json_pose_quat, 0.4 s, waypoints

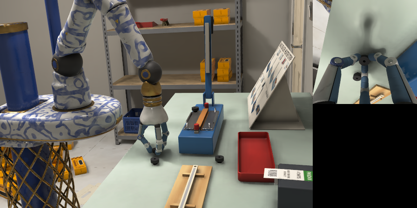R 429 -160 890, 2 -4 -100, 100 2 1, 21, tips 0 -20 147, 16 8 147, -15 8 146. Base. Camera 764 -1236 1367, -28 92 -28, 96 27 -7
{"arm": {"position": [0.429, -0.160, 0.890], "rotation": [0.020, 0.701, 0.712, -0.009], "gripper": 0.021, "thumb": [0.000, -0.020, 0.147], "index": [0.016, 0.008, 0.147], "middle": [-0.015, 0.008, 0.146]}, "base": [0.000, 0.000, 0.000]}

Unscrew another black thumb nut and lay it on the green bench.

{"arm": {"position": [0.429, -0.159, 0.887], "rotation": [0.019, 0.705, 0.709, -0.009], "gripper": 0.025, "thumb": [0.000, -0.023, 0.148], "index": [0.019, 0.010, 0.147], "middle": [-0.018, 0.010, 0.147]}}
